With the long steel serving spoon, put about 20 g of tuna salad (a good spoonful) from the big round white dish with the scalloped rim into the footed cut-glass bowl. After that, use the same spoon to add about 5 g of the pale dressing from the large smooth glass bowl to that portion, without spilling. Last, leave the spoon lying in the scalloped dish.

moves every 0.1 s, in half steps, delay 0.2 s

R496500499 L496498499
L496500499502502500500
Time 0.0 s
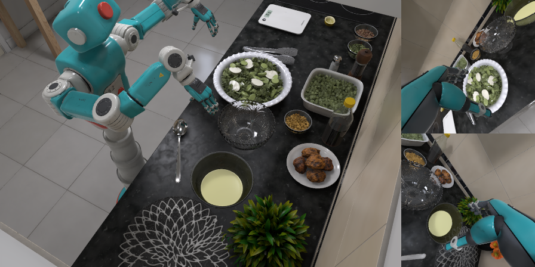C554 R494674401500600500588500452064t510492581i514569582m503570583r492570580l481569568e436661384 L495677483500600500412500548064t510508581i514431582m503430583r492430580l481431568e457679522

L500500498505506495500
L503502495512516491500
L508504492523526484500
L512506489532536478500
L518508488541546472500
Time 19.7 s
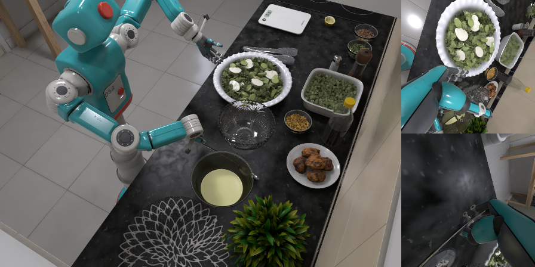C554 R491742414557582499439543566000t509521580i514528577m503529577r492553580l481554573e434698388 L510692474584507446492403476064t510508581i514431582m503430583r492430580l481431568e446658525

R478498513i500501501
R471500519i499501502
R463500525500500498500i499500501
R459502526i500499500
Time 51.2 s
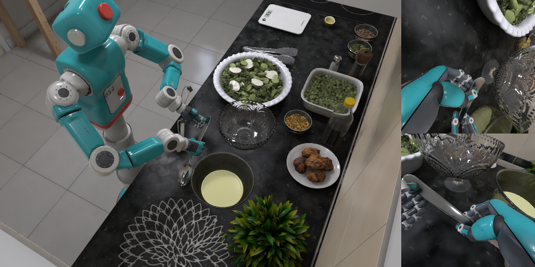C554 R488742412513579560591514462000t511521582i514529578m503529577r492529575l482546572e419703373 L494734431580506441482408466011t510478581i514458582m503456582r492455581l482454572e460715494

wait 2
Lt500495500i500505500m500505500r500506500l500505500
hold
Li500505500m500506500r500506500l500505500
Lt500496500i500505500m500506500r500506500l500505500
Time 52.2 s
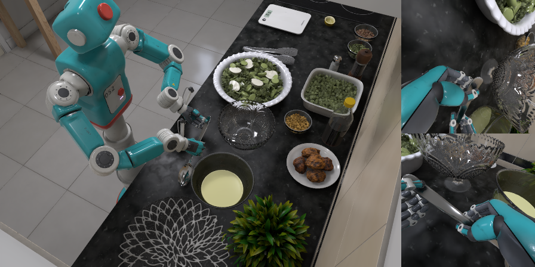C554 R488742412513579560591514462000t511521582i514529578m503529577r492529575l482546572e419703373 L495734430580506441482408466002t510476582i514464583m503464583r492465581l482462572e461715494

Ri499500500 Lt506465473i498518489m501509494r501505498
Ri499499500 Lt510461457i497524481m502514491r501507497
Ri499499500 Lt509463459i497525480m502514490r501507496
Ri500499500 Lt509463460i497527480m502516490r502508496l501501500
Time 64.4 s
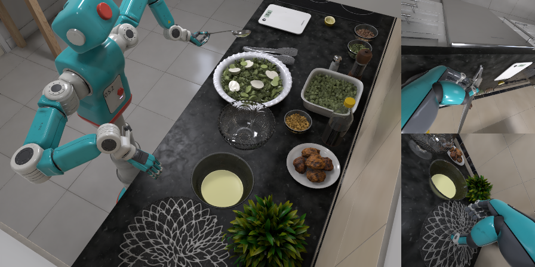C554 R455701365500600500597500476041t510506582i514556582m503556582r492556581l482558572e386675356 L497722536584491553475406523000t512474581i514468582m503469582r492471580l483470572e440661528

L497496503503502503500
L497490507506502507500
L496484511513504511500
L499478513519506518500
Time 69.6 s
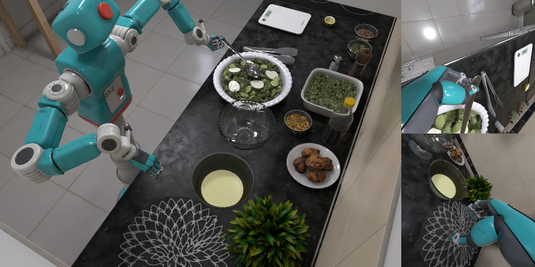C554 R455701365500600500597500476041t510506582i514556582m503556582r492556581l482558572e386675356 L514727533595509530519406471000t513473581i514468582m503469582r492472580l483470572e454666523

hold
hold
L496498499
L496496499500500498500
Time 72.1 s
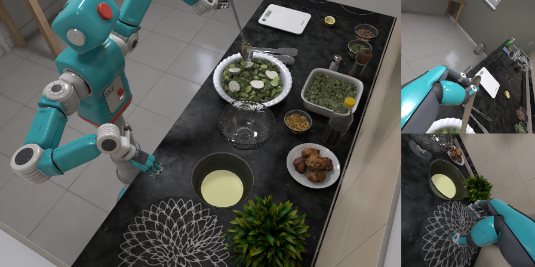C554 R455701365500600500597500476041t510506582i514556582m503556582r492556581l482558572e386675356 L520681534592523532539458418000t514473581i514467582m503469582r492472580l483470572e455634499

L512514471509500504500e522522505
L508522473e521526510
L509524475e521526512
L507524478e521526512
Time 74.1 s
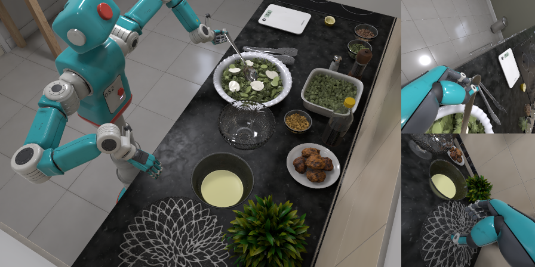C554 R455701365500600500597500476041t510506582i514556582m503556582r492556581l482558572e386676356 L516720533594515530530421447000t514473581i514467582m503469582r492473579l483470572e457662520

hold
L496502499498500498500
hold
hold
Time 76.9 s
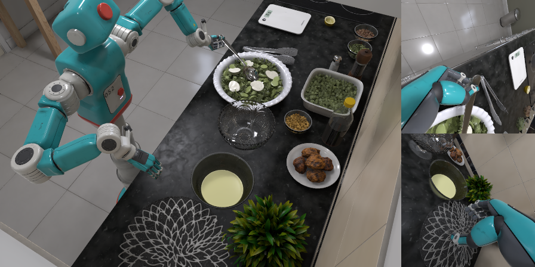C554 R455701365500600500597500476041t510506582i514556582m503556582r492556581l482558572e386676356 L514726533594513532527414456000t514473581i514467582m503470582r492473579l483470572e457665522

hold
hold
hold
hold
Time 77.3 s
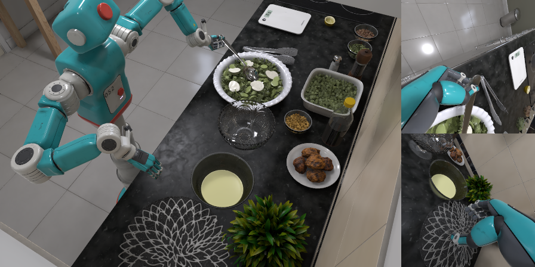C554 R455701365500600500597500476041t510506582i514556582m503556582r492556581l482558572e386676356 L514726533594513532527414456000t514473581i514467582m503470582r492473579l483470572e457665522

hold
hold
hold
hold
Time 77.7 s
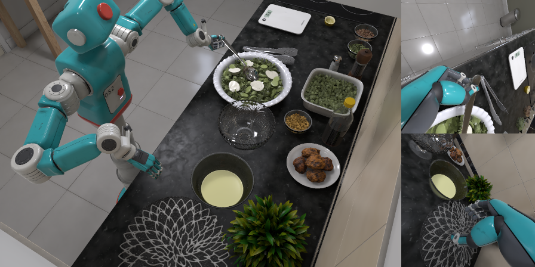C554 R455701365500600500597500476041t510506582i514556582m503556582r492556581l482558572e386676356 L514726533594513532527414456000t514473581i514467582m503470582r492473579l483470572e457665522

hold
hold
hold
hold
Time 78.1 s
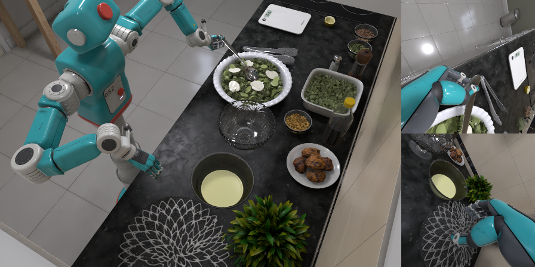C554 R455701365500600500597500476041t510506582i514556582m503556582r492556581l482558572e386676356 L514726533594513532527414456000t514473581i514467582m503470582r492473579l483470572e457665522

hold
hold
hold
hold
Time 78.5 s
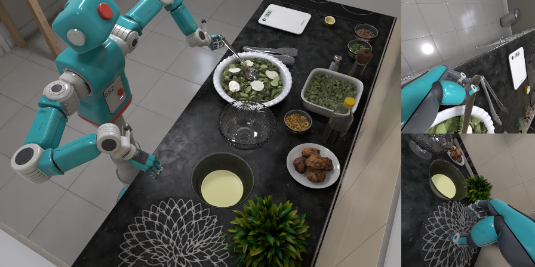C554 R455701365500600500597500476041t510506582i514556582m503556582r492556581l482558572e386676356 L514726533594513532527414456000t514473581i514467582m503470582r492473579l483470572e457665522

hold
hold
hold
hold
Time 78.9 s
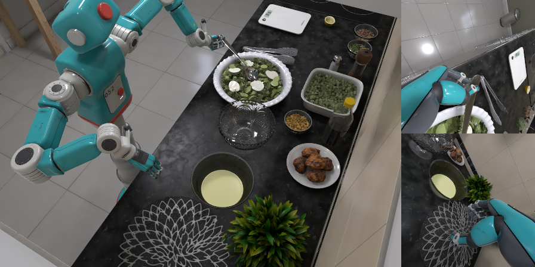C554 R455701365500600500597500476041t510506582i514556582m503556582r492556581l482558572e386676356 L514726533594513532527414456000t514473581i514467582m503470582r492473579l483470572e457665522

hold
hold
hold
hold
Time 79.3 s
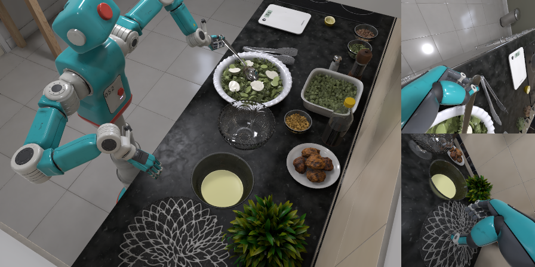C554 R455701365500600500597500476041t510506582i514556582m503556582r492556581l482558572e386676356 L514726533594513532527414456000t514473581i514467582m503470582r492473579l483470572e457665522

hold
hold
hold
hold
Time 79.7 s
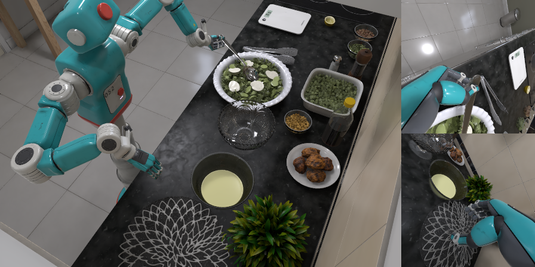C554 R455701365500600500597500476041t510506582i514556582m503556582r492556581l482558572e386676356 L514726533594513532527414456000t514473581i514467582m503470582r492473579l483470572e457665522

hold
hold
hold
hold
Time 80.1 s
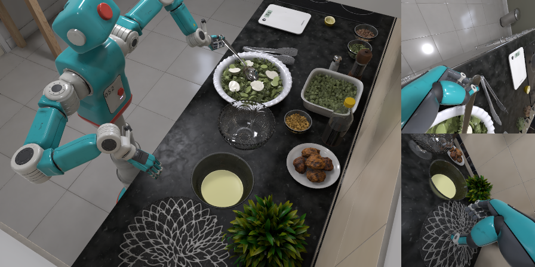C554 R455701365500600500597500476041t510506582i514556582m503556582r492556581l482558572e386676356 L514726533594513532527414456000t514473581i514467582m503470582r492473579l483470572e457665522

hold
hold
hold
hold
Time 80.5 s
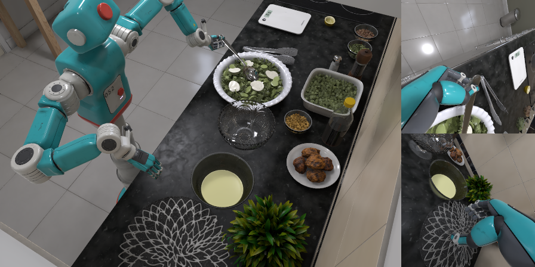C554 R455701365500600500597500476041t510506582i514556582m503556582r492556581l482558572e386676356 L514726533594513532527414456000t514473581i514467582m503470582r492473579l483470572e457665522

hold
hold
hold
hold
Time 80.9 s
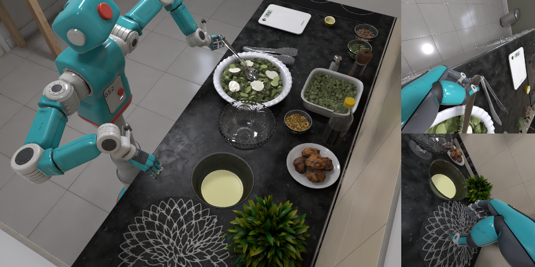C554 R455701365500600500597500476041t510506582i514556582m503556582r492556581l482558572e386676356 L514726533594513532527414456000t514473581i514467582m503470582r492473579l483470572e457665522

hold
hold
hold
hold
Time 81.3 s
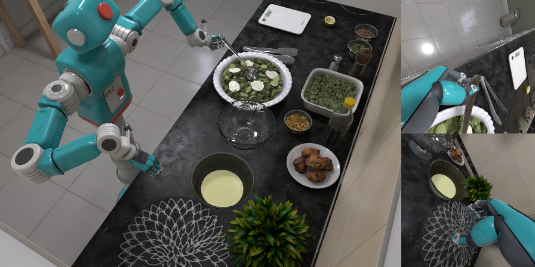C554 R455701365500600500597500476041t510506582i514556582m503556582r492556581l482558572e386676356 L514726533594513532527414456000t514473581i514467582m503470582r492473579l483470572e457665522

hold
hold
hold
hold
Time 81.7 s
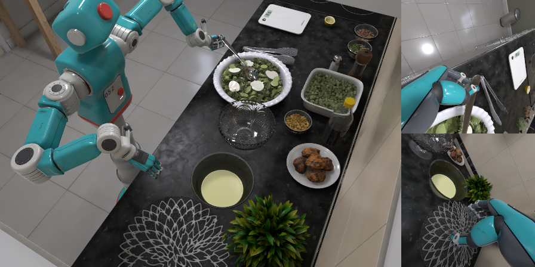C554 R455701365500600500597500476041t510506582i514556582m503556582r492556581l482558572e386676356 L514726533594513532527414456000t514473581i514467582m503470582r492473579l483470572e457665522

hold
hold
hold
hold
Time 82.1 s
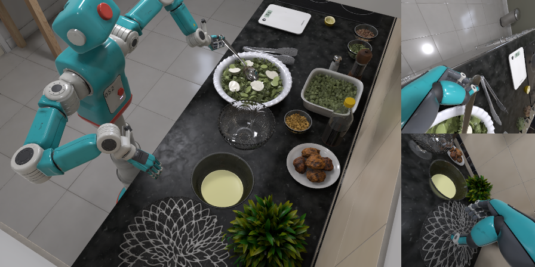C554 R455701365500600500597500476041t510506582i514556582m503556582r492556581l482558572e386676356 L514726533594513532527414456000t514473581i514467582m503470582r492473579l483470572e457665522

hold
hold
hold
hold
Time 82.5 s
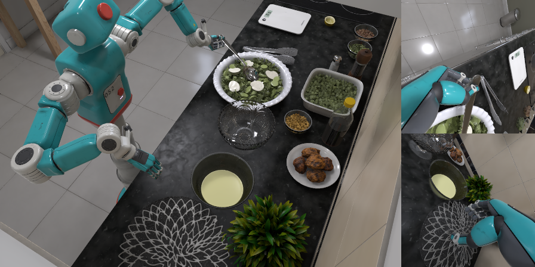C554 R455701365500600500597500476041t510506582i514556582m503556582r492556581l482558572e386676356 L514726533594513532527414456000t514473581i514467582m503470582r492473579l483470572e457665522

hold
hold
hold
hold
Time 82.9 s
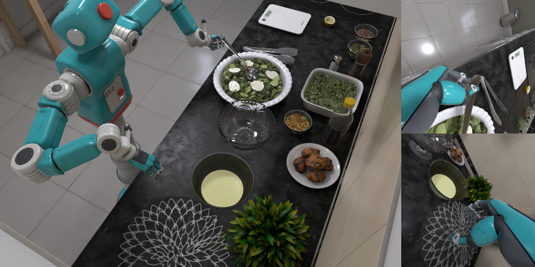C554 R455701365500600500597500476041t510506582i514556582m503556582r492556581l482558572e386676356 L514726533594513532527414456000t514473581i514467582m503470582r492473579l483470572e457665522

hold
hold
hold
hold
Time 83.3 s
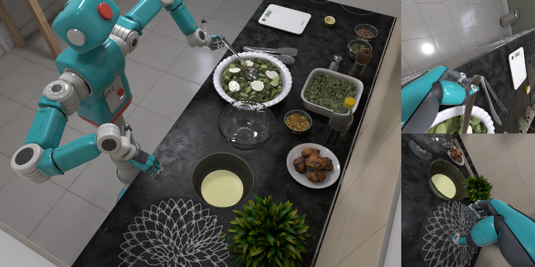C554 R455701365500600500597500476041t510506582i514556582m503556582r492556581l482558572e386676356 L514726533594513532527414456000t514473581i514467582m503470582r492473579l483470572e457665522

hold
hold
hold
hold
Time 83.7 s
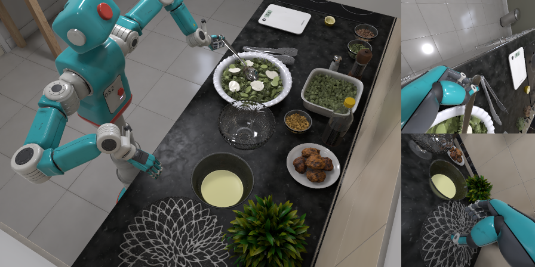C554 R455701365500600500597500476041t510506582i514556582m503556582r492556581l482558572e386676356 L514726533594513532527414456000t514473581i514467582m503470582r492473579l483470572e457665522

hold
hold
hold
hold
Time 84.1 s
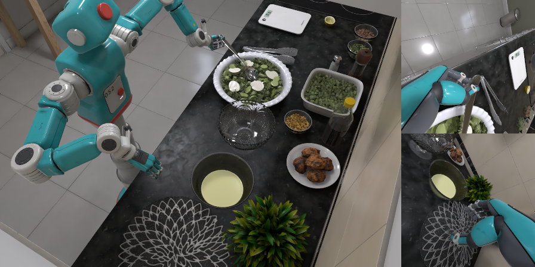C554 R455701365500600500597500476041t510506582i514556582m503556582r492556581l482558572e386676356 L514726533594513532527414456000t514473581i514467582m503470582r492473579l483470572e457665522

hold
hold
hold
hold
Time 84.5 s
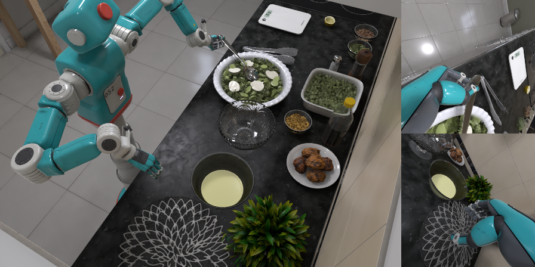C554 R455701365500600500597500476041t510506582i514556582m503556582r492556581l482558572e386676356 L514726533594513532527414456000t514473581i514467582m503470582r492473579l483470572e457665522

hold
hold
hold
hold
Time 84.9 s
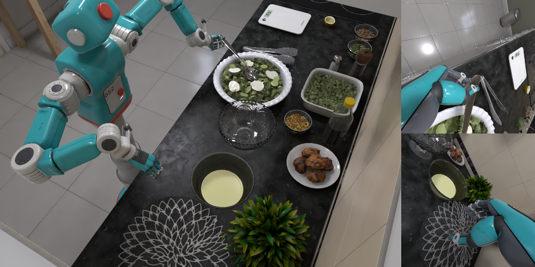C554 R455701365500600500597500476041t510506582i514556582m503556582r492556581l482558572e386676356 L514726533594513532527414456000t514473581i514467582m503470582r492473579l483470572e457665522

hold
hold
hold
hold
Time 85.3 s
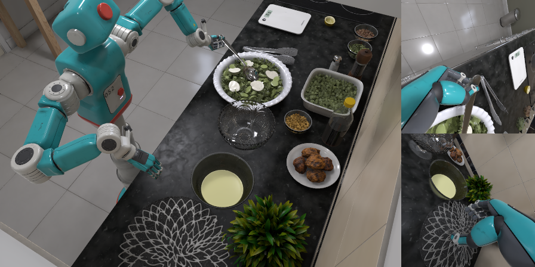C554 R455701365500600500597500476041t510506582i514556582m503556582r492556581l482558572e386676356 L514726533594513532527414456000t514473581i514467582m503470582r492473579l483470572e457665522

L495486507
L493470514500502500500
L491448525502502500500
L491430533504504501500
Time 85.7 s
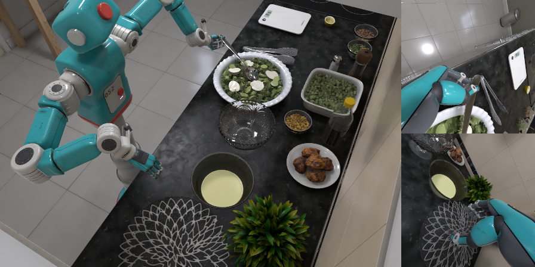C554 R455701365500600500597500476041t510506582i514556582m503556582r492556581l482558572e386676356 L514726533594513532527414456000t514473581i514467582m503470582r492473579l483470572e457664522

L493414534509504504500r503506496
L496408526514504507500
L503408512521504512500
L510412498528504516500e509440441
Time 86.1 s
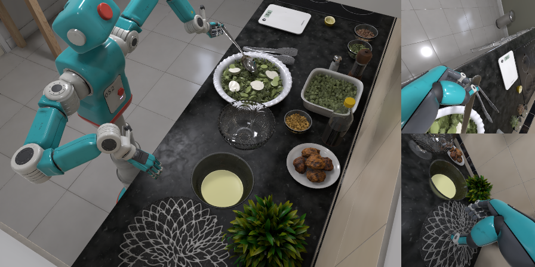C554 R455701365500600500597500476041t510506582i514556582m503556582r492556581l482558572e386676356 L513712539594514530527416453000t514473581i514467582m503469582r492473580l483470572e454651518

L515416486533504517500e509452442
L516420482535504517500e504464448
L517426478535504517500e504472454
L519432473535504519500e503482469
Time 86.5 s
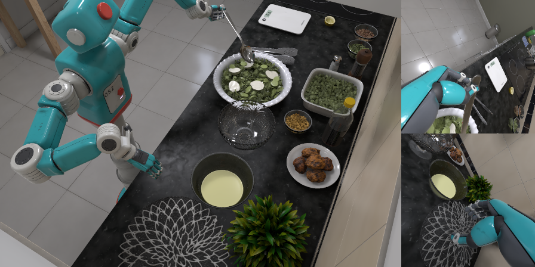C554 R455701365500600500597500476041t510506582i514556582m503556582r492556581l482558572e386675356 L515694540594518530534430437000t514473581i514467582m503469582r492473579l483470572e454639507

L521442465535504519500e504492483
L523452458535502517500e509500488
L525462449535502517500e519506483
L526468445535502517500e528510479
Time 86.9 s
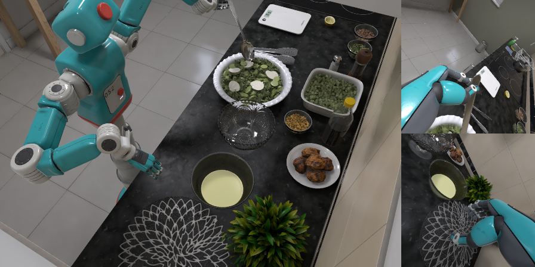C554 R455701365500600500597500476041t510506582i514556582m503556582r492556581l482558572e386675356 L520681534592523533540454421000t514473581i514467582m503470582r492473579l483470572e454634500

L528476442535502517500e533514474
L527482440535502517500e537518473
L524490445530502516500e537522473
L522498452525502513500i497527476r502504498e535524476
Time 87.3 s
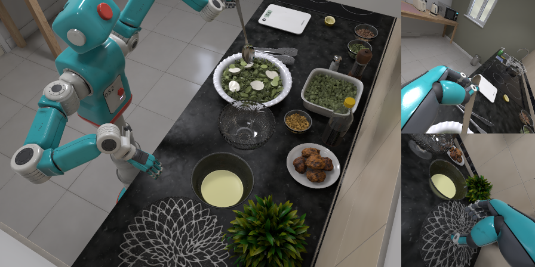C554 R455701365500600500597500476041t510506582i514556582m503556582r492556581l482558572e386675356 L526674523589525538543480412000t514473581i514467582m503470581r492474579l483470572e459636496

L516510463518502506500e533526484
L510518473509500504500e529528493
L506524480504500501500e524528499
L505526485t503464463i497529475r501502499e521530501
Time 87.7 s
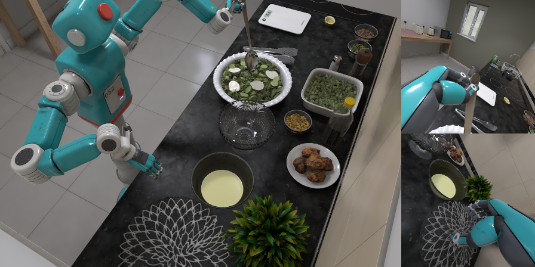C554 R455701365500600500597500476041t510506582i514556582m503556582r492556581l482558572e386675356 L531674513587526542543501410000t515472580i514466582m503470581r493475579l482470572e465640492

L505528485e519530504
L505526485e519530502
L503526487498500498500e516526500
L502524491496500499500e515524501
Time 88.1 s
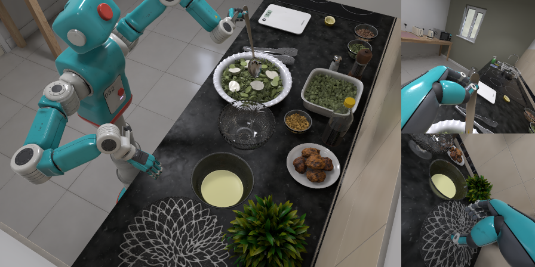C554 R455701365500600500597500476041t510506582i514556582m503556582r492556581l482558572e386676356 L533679509587526543543504410000t515471580i514466582m503470581r493475579l482470572e469645492

L499520496493500497500e511518502
L498514498491500496500e507516505
L496510501493502495500e504512507
L497506503495500497500i496530473r501501499e502510508
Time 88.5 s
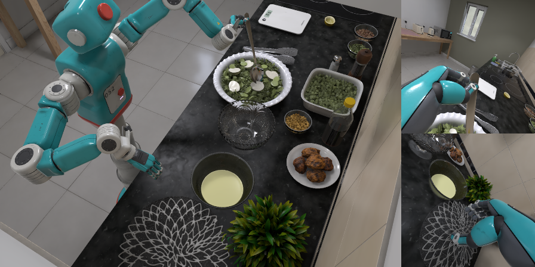C554 R455701365500600500597500476041t510506582i514556582m503556582r492556581l482558572e386675356 L534685507587526542543501410000t516470579i514465583m503470581r493475579l482470572e472650493

L497502503498500498500e503508503
Lt501466464i496531473r500499500
Lr498495502
Lt500468467r500501498
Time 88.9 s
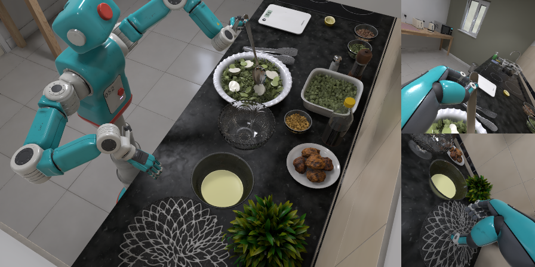C554 R455701365500600500597500476041t510506582i514556582m503556582r492556581l482558572e386676356 L534686507588526541543497410000t516469579i514464583m503470581r494475579l482470572e472652495

hold
hold
Lr499499500
hold
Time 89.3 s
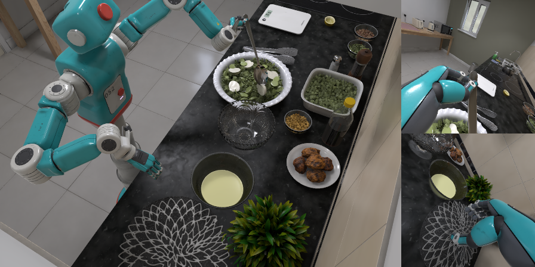C554 R455701365500600500597500476041t510506582i514556582m503556582r492556581l482558572e386676356 L534686507588526541543497410000t518467578i514463583m503471581r494475577l483470572e472652495

hold
Li496533472m501507495r500501500
hold
Lt497472470
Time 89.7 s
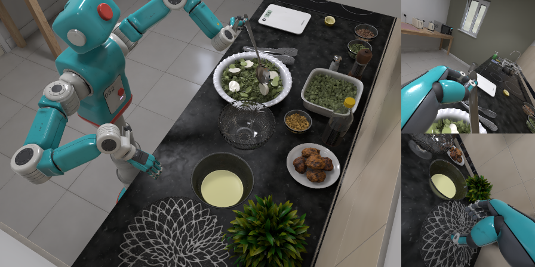C554 R455701365500600500597500476041t510506582i514556582m503556582r492556581l482558572e386676356 L534686507588526541543497410000t519465578i514463583m503472580r493474577l483470572e472652495

Lt496472470i496534471r501502500
hold
Lt495474471i496534470m500502499
Lt498475469i498530479m500504497
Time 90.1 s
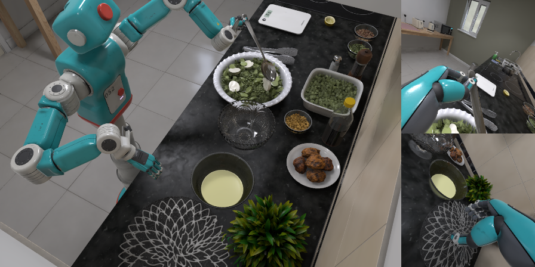C554 R455701365500600500597500476041t510506582i514556582m503556582r492556581l482558572e386676356 L534686507588526541543497410000t521462576i513464583m503475578r493476577l482470572e472652495

Li498531479r499497500l499496500
Lt496480476i498527480
Lt494501506i499506495m500501500
Lt493511520i500503499r500499500l500499500
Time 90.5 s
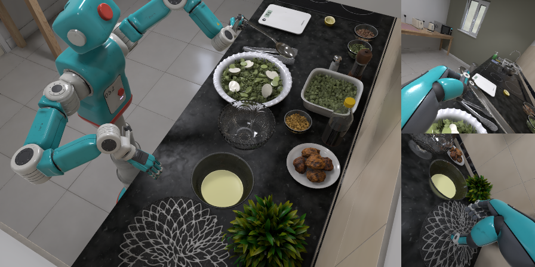C554 R455701365500600500597500476041t510506582i514556582m503556582r492556581l482558572e386676356 L534686507588526541543497410000t521442558i513484572m504480575r493476577l482469572e472652495

Lt494508514
Lt496502503i499505495
Lt492530519i502486508m499487508r499494503
Lt493529518
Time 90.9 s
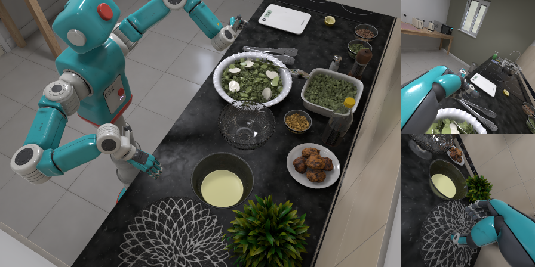C554 R455701365500600500597500476041t510506582i514556582m503556582r492556581l482558572e386676356 L534686507588526541543497410000t518441563i512482575m504481575r493474577l482466572e472652495

Lt493514511i501491506m499494504r499497502
Lt492503502
Lt490504502i500494503m500501499
Lt488515505i500490504m500497501r500499500
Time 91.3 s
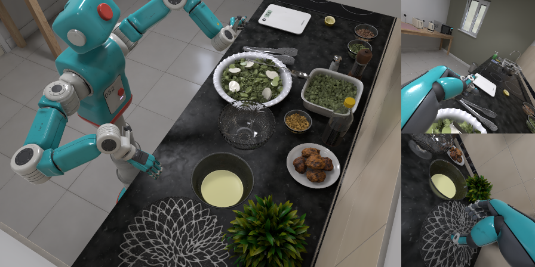C554 R455701365500600500597500476041t510506582i514556582m503556582r492556581l482558572e386676356 L534686507588526541543497410000t522456576i513478578m503470582r492469580l481467572e472652495

Lt489513504i499492503m500498501
hold
Lt490509503
Lt491510504
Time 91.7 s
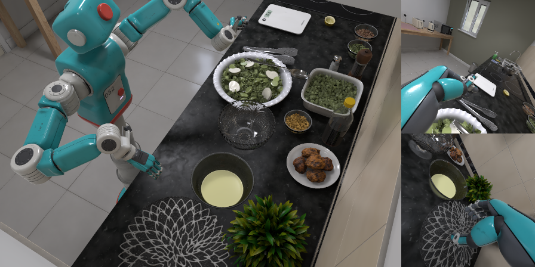C554 R455701365500600500597500476041t510506582i514556582m503556582r492556581l482558572e386676356 L534686507588526541543497410000t522458575i513475580m502469582r492469580l482467572e472652495

Li499492503
Lt491511505
Lt491511505
Lt492512505i498491504
